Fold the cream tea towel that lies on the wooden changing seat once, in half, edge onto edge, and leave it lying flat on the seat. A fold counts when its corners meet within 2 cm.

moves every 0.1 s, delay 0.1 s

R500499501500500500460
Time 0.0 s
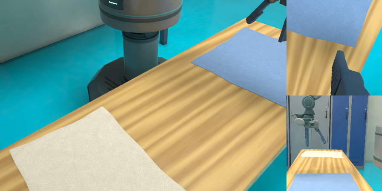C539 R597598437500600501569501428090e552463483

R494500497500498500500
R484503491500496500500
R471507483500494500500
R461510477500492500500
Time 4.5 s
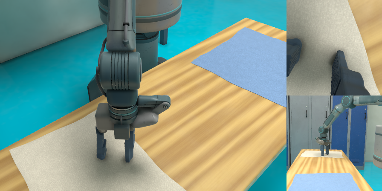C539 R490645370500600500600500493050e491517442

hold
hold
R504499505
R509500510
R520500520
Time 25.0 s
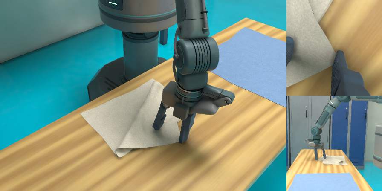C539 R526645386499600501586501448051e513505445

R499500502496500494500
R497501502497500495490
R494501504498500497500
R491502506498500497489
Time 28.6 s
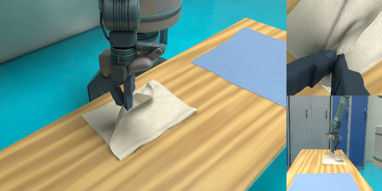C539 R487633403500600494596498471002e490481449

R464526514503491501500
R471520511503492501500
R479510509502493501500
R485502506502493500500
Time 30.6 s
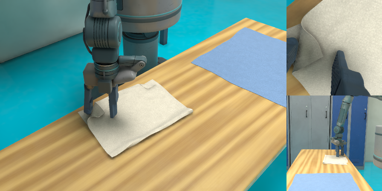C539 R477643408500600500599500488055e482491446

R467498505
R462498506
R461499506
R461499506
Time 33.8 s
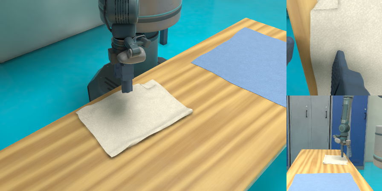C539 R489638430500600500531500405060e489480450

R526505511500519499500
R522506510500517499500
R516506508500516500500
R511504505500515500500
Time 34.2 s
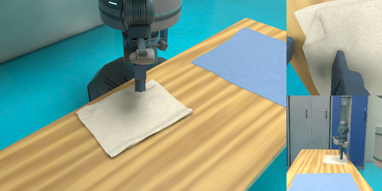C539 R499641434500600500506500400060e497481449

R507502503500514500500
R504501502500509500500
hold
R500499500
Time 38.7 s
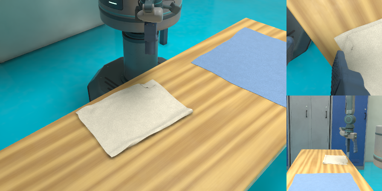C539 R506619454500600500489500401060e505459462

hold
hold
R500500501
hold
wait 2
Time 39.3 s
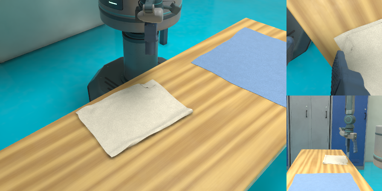C539 R506619454500600500489500401060e505460462

R498504494
R497511487
R495520479
R495525475
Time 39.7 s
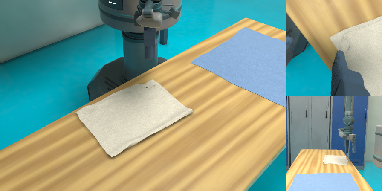C539 R506623450500600500490500401060e504462460

R494530475
R495532478
R496529484
R498524490
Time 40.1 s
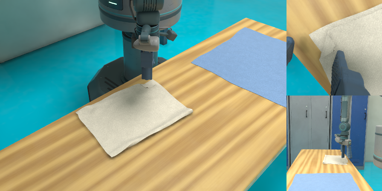C539 R504636440500600501490501401060e502475453

R499518495
R499513498
R500508500
R501505503
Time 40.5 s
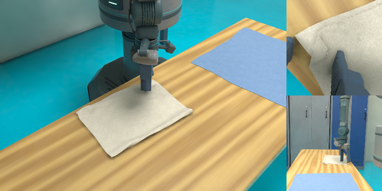C539 R503643438500600500489500401060e502483449

R501502506
R501500509
R501499511
R501499512
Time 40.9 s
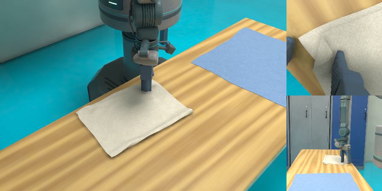C539 R503644440500600500489500401060e502485448

R501499513
R502499512
hold
R500499503
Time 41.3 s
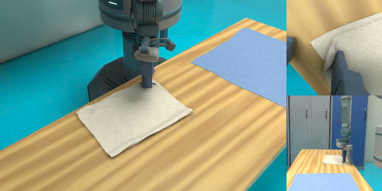C539 R504645445500600500489500401060e504485448

hold
hold
R501498506
R501498511
R502498515
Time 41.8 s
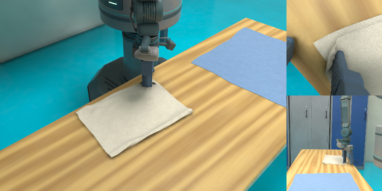C539 R504644447500600500489500401060e504485448

R502498517
R502499518
R502499519
R502499518
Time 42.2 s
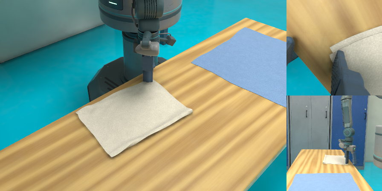C539 R505644453500600500489500401060e505484449

R502497518
R502490515
R501479509
R501465500
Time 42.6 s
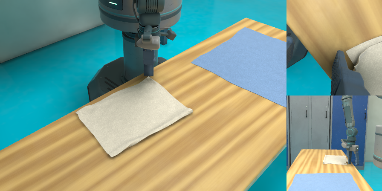C539 R505642459500600500489500401060e507484449

R502456491
R503451486
R502454487
R501470492
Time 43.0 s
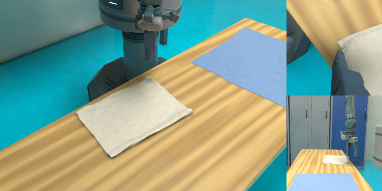C539 R506624456500600500489500401060e506467457

hold
hold
R500499501
hold
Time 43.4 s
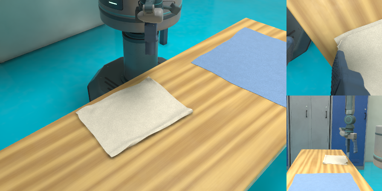C539 R506620454500600500489500401060e505460462

R499502499
R497515489
R495530481
R494541479
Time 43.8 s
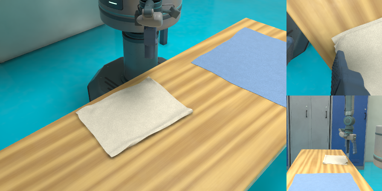C539 R506623451500600500489500401060e505462460

R495544482
R497538488
R498528495
R499516501
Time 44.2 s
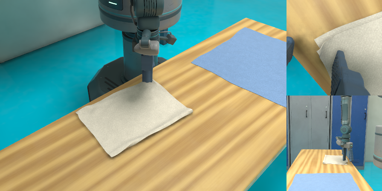C539 R504641445500600501490501401060e503479450

R500508506
R502503511
R502501515
R502499515
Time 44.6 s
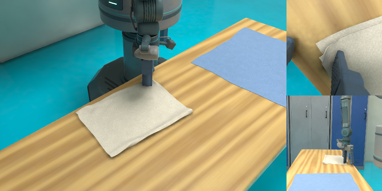C539 R504644447500600500489500401060e504484449

R501499513
R501500509
R501501505
R501502501
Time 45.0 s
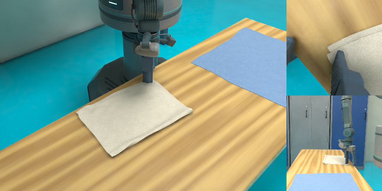C539 R505645452500600500489500401060e505485449

R500503501
R500503501
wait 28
R500502501
R500499501
R500491501
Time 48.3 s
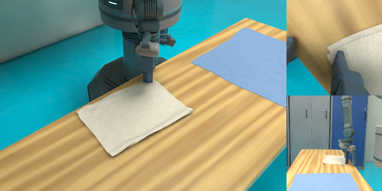C539 R505645452500600500489500401060e505485448

R500477501
R500462500
R500454500
R500456500
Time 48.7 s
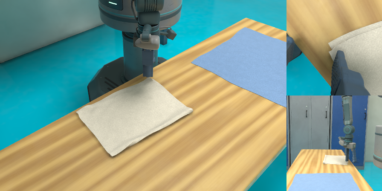C539 R505637452500600500489500401060e505477452

R500472501
R500489501
hold
hold
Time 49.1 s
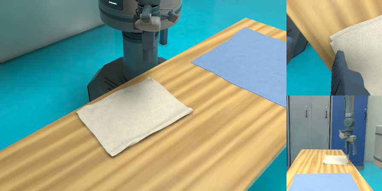C539 R505625452500600500489500401060e504465458

R500488498500500500530
R500476495
R501464492
R502461490
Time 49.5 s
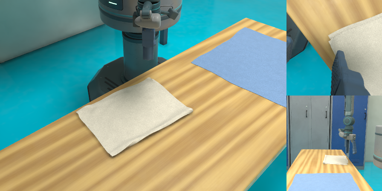C539 R505620451500600500489500401070e503461461

R502466491
R501475494
R500487497
hold
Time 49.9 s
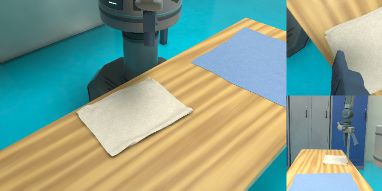C539 R505606447500600500489500401090e502449470

R500499501
hold
hold
hold
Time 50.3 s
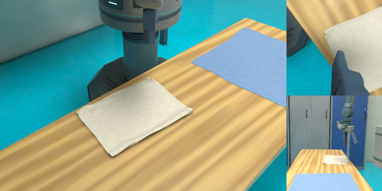C539 R505606447500600500489500401090e502449470

hold
hold
hold
hold
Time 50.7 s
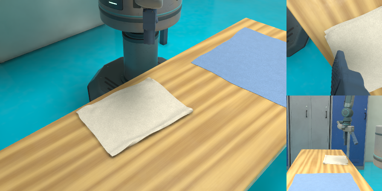C539 R505606447500600500489500401090e502449470

done
